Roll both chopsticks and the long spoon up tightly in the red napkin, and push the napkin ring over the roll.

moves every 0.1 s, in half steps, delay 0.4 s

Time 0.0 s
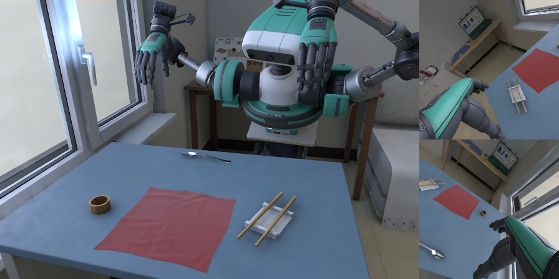C523 R455549501499600500463500407096t515488623i521606624m504606625r487607622l472604602e456540598 L551540428500600500538500592096t515512623i521394624m504394625r487393622l472396602e635533463

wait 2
L500502500
R500502500e498494504 Le504494502
Re497488507 Le508486505
Re495484508 Le509482506
Re495484508 L500504500e509484503
Re495482508 Le510480505
Re497480509 Le512476507
R500502500e495476511 Le513474508
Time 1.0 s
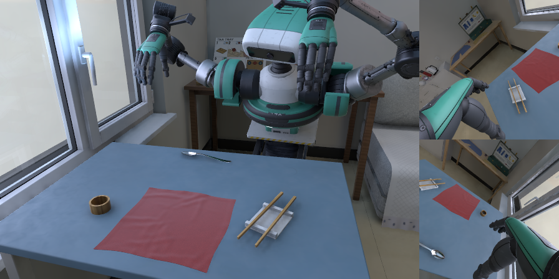C523 R455549501499600500463500407096t515488623i521606624m504606625r487607622l472604602e455538599 L551540428500600500538500592096t515512623i521394624m504394625r487393622l472396602e636531464

Re495474511 Le514470510
Re496470512 Le514468510
Re498470511 Le512468511
R500502500e498470511 Le511468509
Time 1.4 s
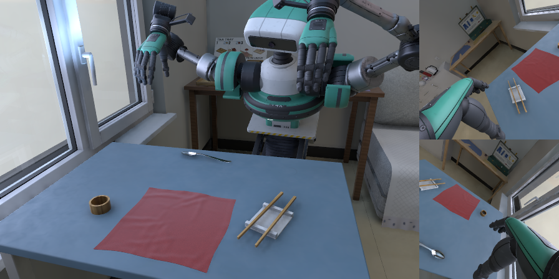C523 R454549501499600501463500407096t515488623i521606624m504606625r487607622l472604602e454534601 L551540428500600500538500592096t515512623i521394624m504394625r487393622l472396602e638526465

Re498468511 Le511468509
Re499462513 L502500499e509464511
R501500502e501460512 Le509464511
Re501460512 Le507464510
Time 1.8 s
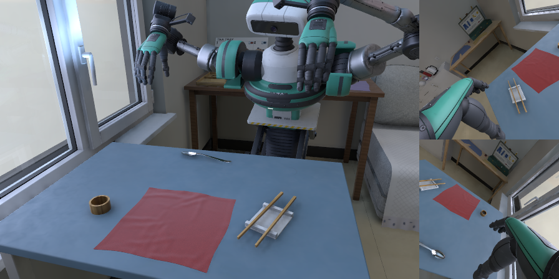C523 R454549501499600501463500407096t515488623i521606624m504606625r487607622l472604602e454527604 L551540428500600500538500592096t515512623i521394624m504394625r487393622l472396602e641519468

Re501462509 Le507464510
R500500500e500466507 Le506468508
Re499468506 L500500500e504470507
Re499466506 Le503468508
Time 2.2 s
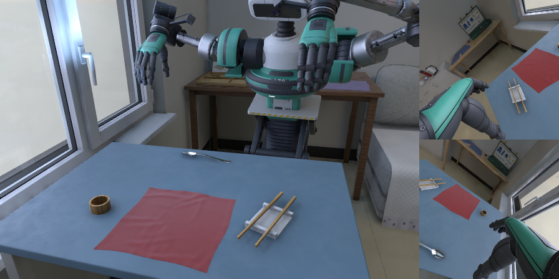C523 R455549501499600501463500407096t515488623i521606624m504606625r487607622l472604602e454519606 L552540428500600500538500592096t515512623i521394624m504394625r487393622l472396602e643511470

R501498502e499468506 Le503468508
R501498502e498472504 Le503468508
Re497474502 L500498500e502468506
Re498478501 Le501474504
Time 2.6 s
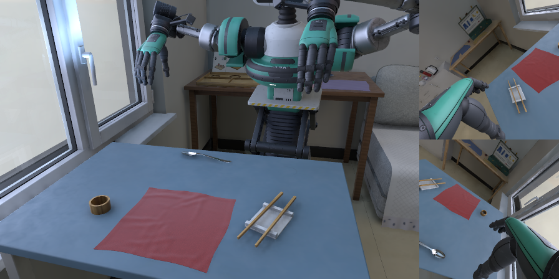C523 R454549501499600501463500407096t515488623i521606624m504606625r487607622l472604602e453512607 L551540428500600500538500592096t515512623i521394624m504394625r487393622l472396602e644503472

R500498500e499482503 Le501480504
Re498486501 Le499486503
L500496500
R500496500e501490502 Le501488502
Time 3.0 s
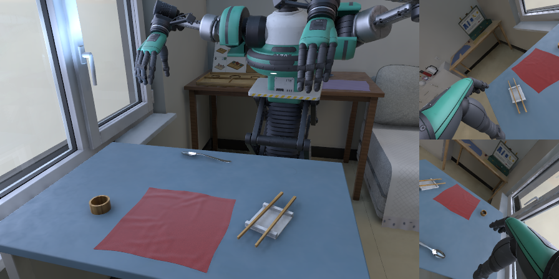C523 R455549501499600501463500407096t515488623i521606624m504606625r487607622l472604602e453506608 L551540428500600500538500592096t515512623i521394624m504394625r487393622l472396602e644497473

Re500494500 L501498502
L500492500
hold
hold
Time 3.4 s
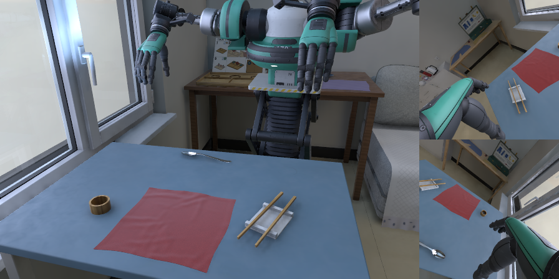C523 R455549501499600501463500407096t515488623i521606624m504606625r487607622l472604602e453504608 L551540428500600500538500592096t515512623i521394624m504394625r487393622l472396602e644494474

hold
E500501
E505514
E515541
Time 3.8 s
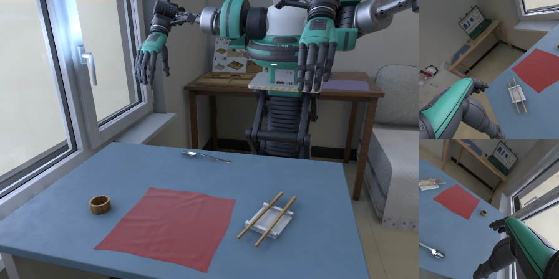C523 R455549501499600501463500407096t515488623i521606624m504606625r487607622l472604602e453503608 L551540428500600500538500592096t515512623i521394624m504394625r487393622l472396602e644494474

E526570
E532586
E530581
E520556
hold
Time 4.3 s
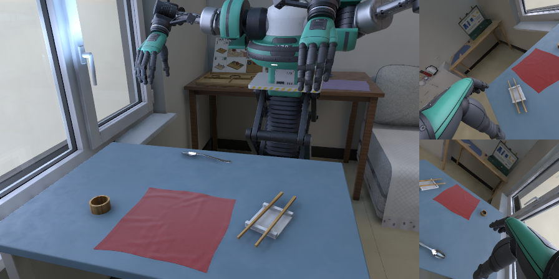C523 R455549501499600501463500407096t515488623i521606624m504606625r487607622l472604602e453503608 L551540428500600500538500592096t515512623i521394624m504394625r487393622l472396602e644494474

hold
hold
hold
hold
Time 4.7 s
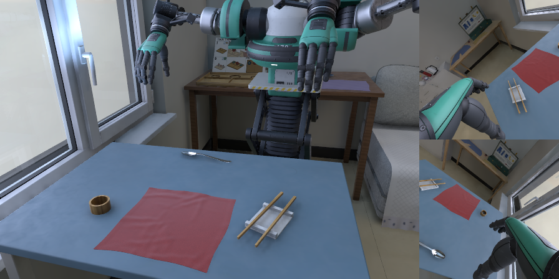C523 R455549501499600501463500407096t515488623i521606624m504606625r487607622l472604602e453503608 L551540428500600500538500592096t515512623i521394624m504394625r487393622l472396602e644494474

hold
R511516499499472498500t500502501i500498501m500498500r500498500l500499501
R519532498499446498500t500507501i500493501m500492500r500492500l500495503
R521536497499438498500t500511501i500489501m500488500r500488500l500492504
R521536497499436498500t500512501i500487500m500488500r500488500l501492504
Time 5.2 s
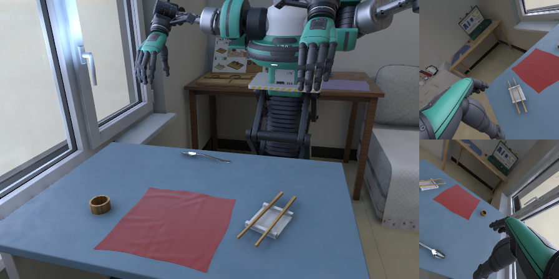C523 R455549501499600501463500407096t515488623i521606624m504606625r487607622l472604602e453503608 L551540428500600500538500592096t515512623i521394624m504394625r487393622l472396602e644493474

R521538497500436500500t500512500i500489500m500488500r500488500l501492504
R521538497500436500500t500512500i500488500m500488500r500488500l500493503
R521538497499436498500t500511500i500488500m500488500r500488500l500491502
R521538497499436498500t500512500i500488500m500488500r500488500l500489501
